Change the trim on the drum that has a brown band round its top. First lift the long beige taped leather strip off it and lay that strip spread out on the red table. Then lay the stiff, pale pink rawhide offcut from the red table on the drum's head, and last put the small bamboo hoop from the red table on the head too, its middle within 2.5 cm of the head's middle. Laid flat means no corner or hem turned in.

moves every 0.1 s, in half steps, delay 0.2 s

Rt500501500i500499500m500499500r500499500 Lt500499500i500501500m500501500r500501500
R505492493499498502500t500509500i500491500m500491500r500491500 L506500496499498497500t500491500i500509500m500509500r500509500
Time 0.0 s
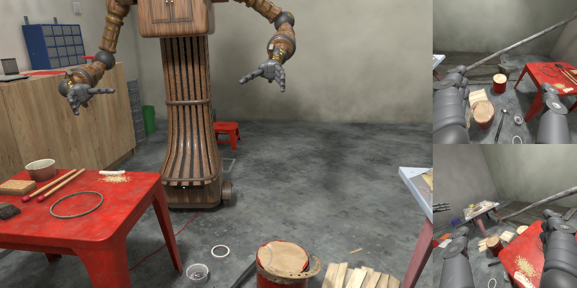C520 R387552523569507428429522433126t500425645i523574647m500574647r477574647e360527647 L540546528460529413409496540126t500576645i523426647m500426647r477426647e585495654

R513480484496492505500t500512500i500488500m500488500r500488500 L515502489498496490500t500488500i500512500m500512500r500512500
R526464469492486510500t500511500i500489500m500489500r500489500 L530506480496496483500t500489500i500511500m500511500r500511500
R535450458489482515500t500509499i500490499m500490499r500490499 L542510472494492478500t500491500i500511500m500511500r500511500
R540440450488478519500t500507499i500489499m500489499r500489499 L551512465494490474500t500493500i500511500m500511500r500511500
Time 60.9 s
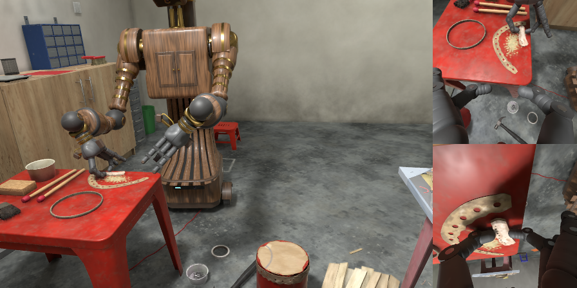C520 R390624518544590495521495598020t500476628i523595635m500513631r477593637e375593603 L446601494431572506516506599041t500530629i523397629m500472631r477398629e497578573

R500470500t500511495i500497502m500486492r500501499
R496480498t500510496i500497502m500487494r500499500
Ri500496502r500497502 L497500501
Ri500495503m500487493r500494504
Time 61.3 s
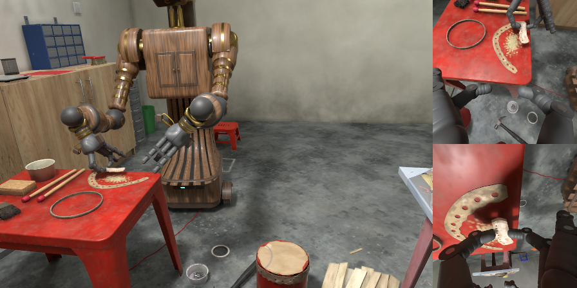C520 R391619518544590495522495598019t500476629i523591639m500512631r477593637e375593603 L446601494431572506516506599041t500530629i523397629m500472631r477398629e497578573

Ri500495503r500493504
Ri500495503r500495503
Ri500496502r500496502
Rr500496502
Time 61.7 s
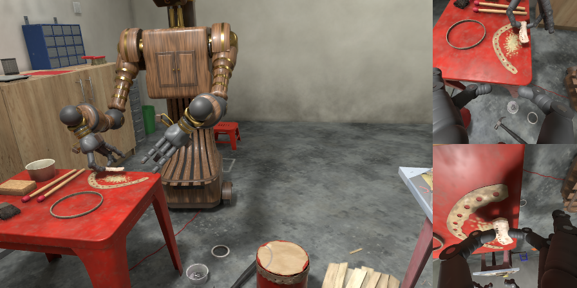C520 R390618518544590495522495597019t500476629i523586642m500512632r477586641e374592602 L445601494431572506516506599041t500530629i523397629m500472631r477398629e497578573

R504498502 L504498502
Ri500497501r500496502 L504498502
hold
R503500499
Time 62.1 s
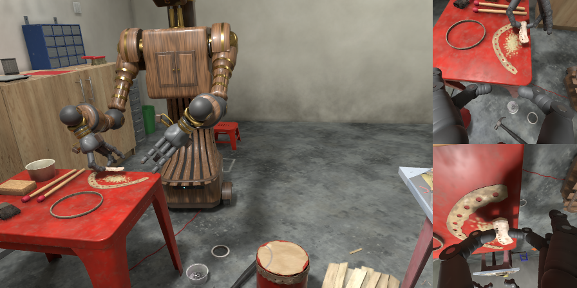C520 R390618518544590495522495597019t500476629i523582643m500512632r477582643e374592602 L445601494431572507516506598041t500530629i523397629m500472631r477398629e497578573

Ri500498501r500498501 L503500499
R509496495
R523492486 L499498502
R544486473500498500500 L493498501
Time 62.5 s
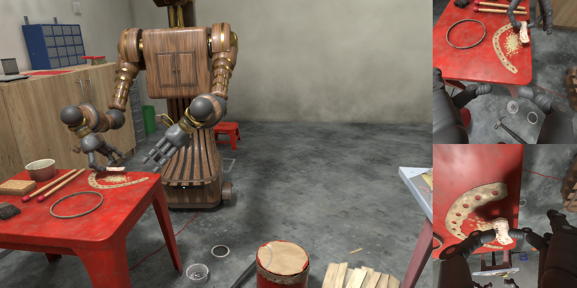C520 R391618518544590495521495598019t500476629i523579645m500512632r477580645e375592602 L446601494431572506516506599041t500530629i523397629m500472631r477398629e497578573

R563482463 L482500501
R576478453500498500500 L471500501
R582476447500498500500 L461498501499500502500
R582474447500496500500 L462498502
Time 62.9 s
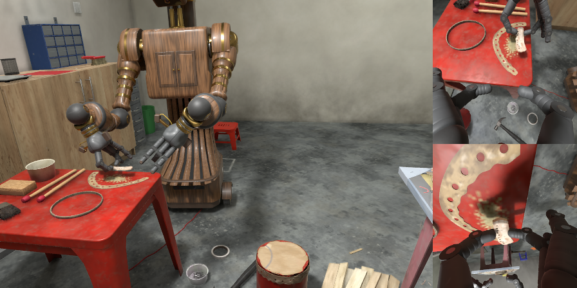C520 R402615511544590496520495598019t500476629i523578645m500512632r477579645e383590596 L443601494431572506516506599041t500530629i523397629m500472631r477398629e496578573

R576474453 L471500501
R563480463498498499500 L482498501
R547486476 L494498504498498499500
R526490485 L499496502
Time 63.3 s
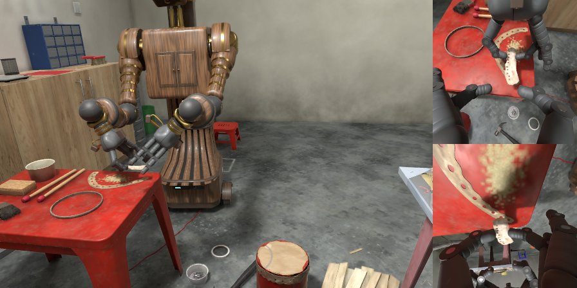C520 R419610500544590497518494598019t500476629i523578645m500512632r477579645e396582585 L436601494430571506516507599041t500530629i523398629m500472631r477398629e492577573

R508496492500500500500 L498500499
R499498497500500500500 L496500498
hold
L500498500
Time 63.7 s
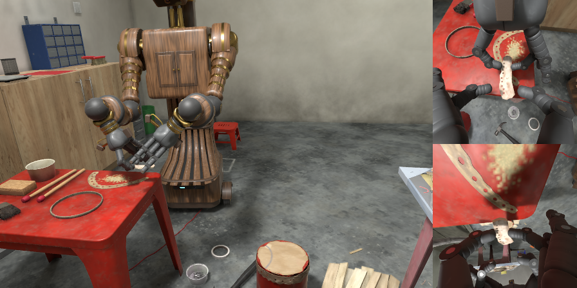C520 R424609497544590497517495598019t500476629i523578645m500512632r477579645e401579582 L436601494430572505515507599041t500530629i523398629m500472631r477398629e491577574

hold
L500502500
L492510503
R502500501 L483520504
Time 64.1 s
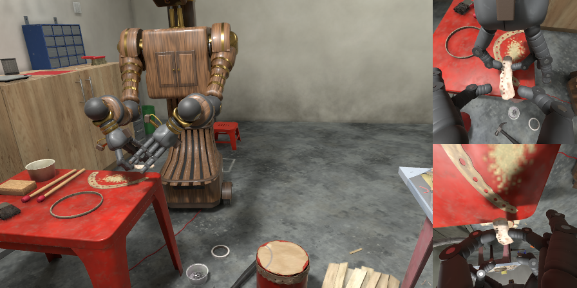C520 R424608497544590497517495598019t500476629i523578645m500512632r477579645e400579582 L436601494430572505515507599041t500530629i523398629m500472631r477398629e491577574

L479526504502502501500
L479528504
R500498500 L479524504
L481520505
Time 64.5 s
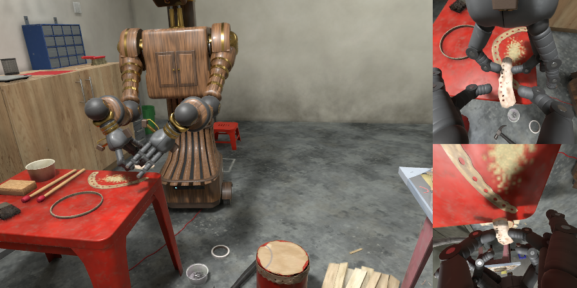C520 R424609497544590497517495598019t500476629i523578645m500512632r477579645e401579582 L432605495430571506516507599041t500530629i523398629m500472631r477398629e489577574

L488512504
L497506501
R500498500
R499498502 Lt500494500m500504500
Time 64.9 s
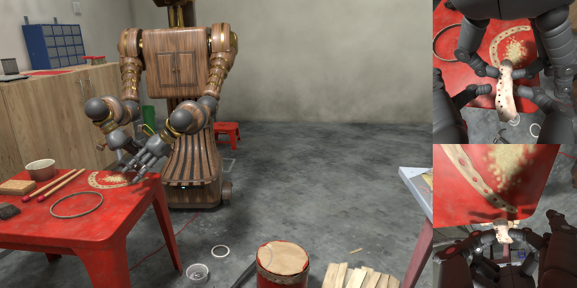C520 R424609497544590497517495598019t500476629i523578645m500512632r477579645e400579582 L428609496430571507516507599041t500530629i523398629m500472631r477398629e487577575

Lt500493500m500505500
L502498501m500505500
Lm500505500
Lm500505500
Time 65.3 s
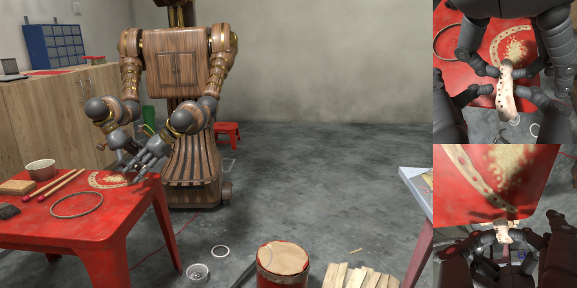C520 R424608497544590497517495598019t500476629i523578645m500512632r477579645e401579582 L429609495430571506516507599033t500526629i523398629m500475631r477398629e487577575

L497498501t500498500m500505500
Lt500498499m500505500
Lt500497499m500500499
L500500500t500496500m500499500
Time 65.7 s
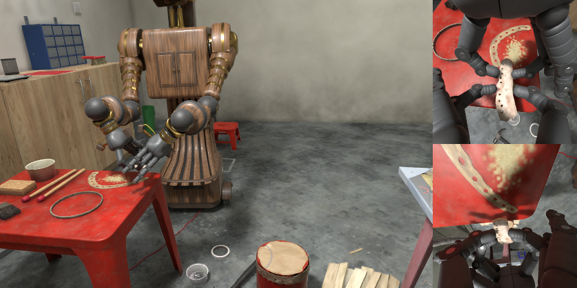C520 R424608497544590497517495598019t500476629i523578645m500512632r477579645e401579582 L429609496430571506516507599026t500523630i523398629m500480631r477398629e487577575

Lt500501500m500501500
Lt500497498i500503502m500509497r500503502
Lt500495496i500506505m500513494r500506505
Li500506505r500506505
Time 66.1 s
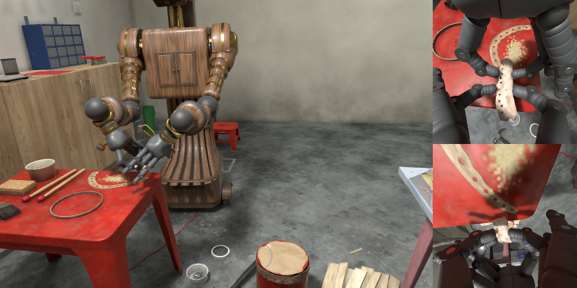C520 R424609497544590497517495598019t500476629i523578645m500512632r477579645e401579582 L429609496430571506516507599024t500522629i523398629m500480631r477398629e487577575

Lt500493497i500506505m500512495r500506505
Li500506505r500506505
L497498501i500507505r500507505
Li500507504r500507504
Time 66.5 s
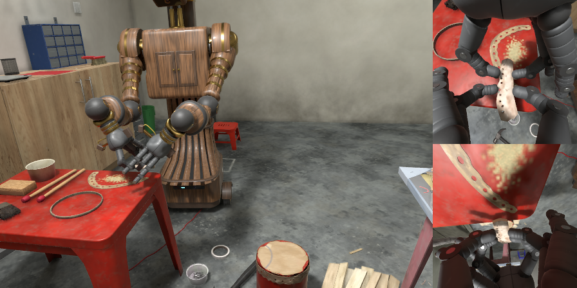C520 R424609498544590497517495598019t500476629i523578645m500513632r477579645e401579582 L429609495430571506516507599022t500521629i523404635m500482630r477404635e488577575

Li500507504r500507504
Li500507504m500512494r500507504
Li500507504r500507504
Rt500507496m500490495 Li500507504r500507504
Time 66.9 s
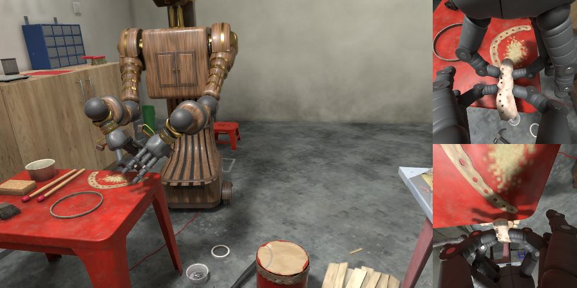C520 R424608497544590497517495598019t500477629i523578645m500513632r477579645e400579582 L428609495430571506516507599022t500521629i523413640m500482631r477413640e487577575

Rt500502499m500496499 Li500506503m500513493r500506503
R502498501t500499500m500501500 L503498503t500491496i500505502m500515492r500505502
Rt500497501m500502500 Lt500492496m500514492
R503500499t500495500m500504499 Lt500494497m500512494
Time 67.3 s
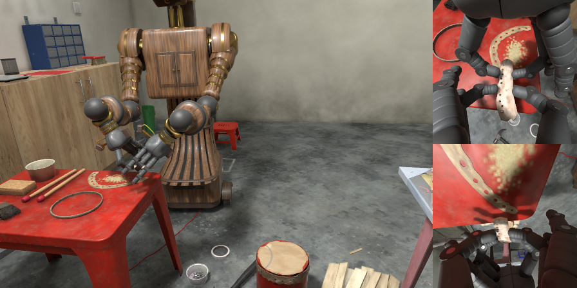C520 R423608498544590497518495598018t500477629i523578645m500513633r477579645e400579582 L428609496430571507516507598022t500521629i523420644m500482631r477420644e487577575

R503500499t500494500m500505499
Rt500489501i500512494m500515499r500511494
Rt500493501i500514492r500516490
Rt500498500i500517489m500510499r500517489
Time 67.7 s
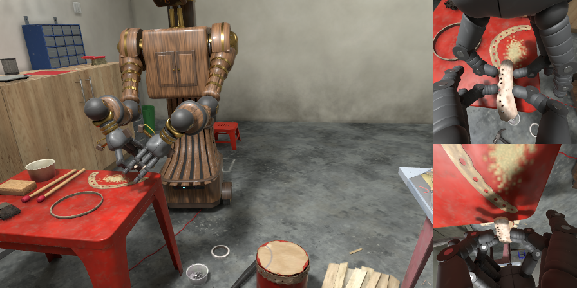C520 R424608497544590497517495598027t500473629i523578645m500517632r477579645e400579582 L429609496430571506516507599022t500521629i523423645m500482631r477423645e487577575

Ri500514490r500512491
Rt500502499i500511492r500509493
Ri500507494r500506495 L497500501
R497498501t500501500
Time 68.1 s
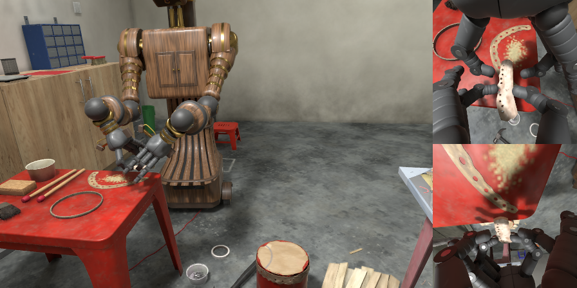C520 R424608497544590497517495598042t500469629i523597634m500529631r477597634e401579582 L429609495430571506516507599022t500521629i523423645m500482631r477423645e488577575

R493488501r500502498
R488476502i500504496 L500498500
R488468504i500504496r500501499 L501496503
R484466502i500504496
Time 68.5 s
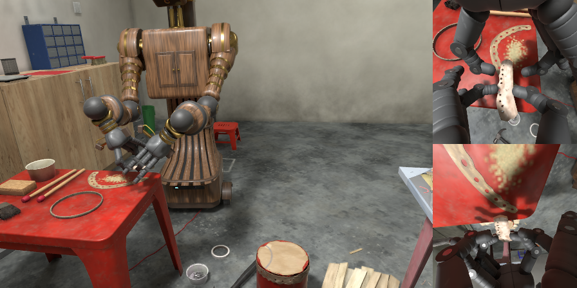C520 R423607497544590497517495598042t500470629i523598633m500529631r477601630e400579582 L429610495430571506516507599022t500521629i523423645m500482631r477423645e487577575

R483472499i500504496
R486478498i500504496
R493486501i500504496
hold
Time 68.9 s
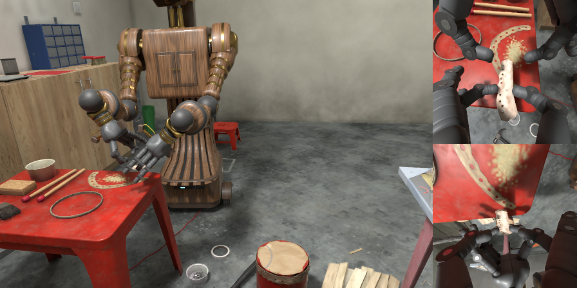C520 R420601498544590497517495598042t500470629i523598633m500529631r477602629e398578581 L429609495430571506516507599022t500521629i523423645m500482631r477423645e487577575

hold
hold
Ri500504496
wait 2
R502498501 L503498503
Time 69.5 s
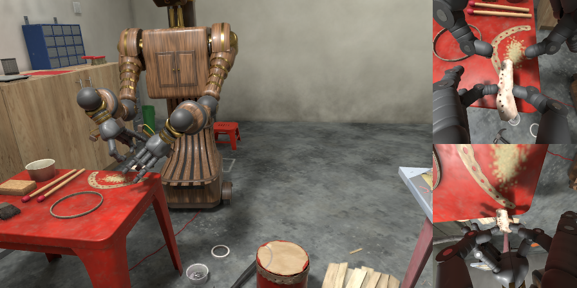C520 R419600498544590497517495598042t500470629i523598633m500529631r477602629e397577580 L428609495430571506516507599022t500521629i523423645m500482631r477423645e487577575

Ri500506494
R502498501 L501498503
hold
R501498498t500505500i500504496m500496500 L505500498
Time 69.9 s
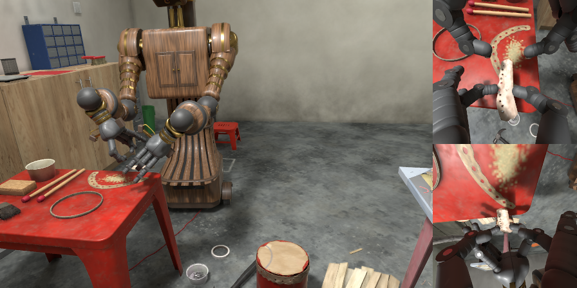C520 R419600498544590497518495598042t500470629i523598633m500529631r477602629e397577580 L428609496430571507516507599022t500521629i523423645m500482631r477423645e487577575

R497492492500506500500m500495500 L517500496498494499500
R493486486499512502500t500505500m500495500 L532502496498488499500
R485480479501520503500t500504500m500495500 L550506495497480501500
R479474472501526503500m500495500 L564508492497472501500
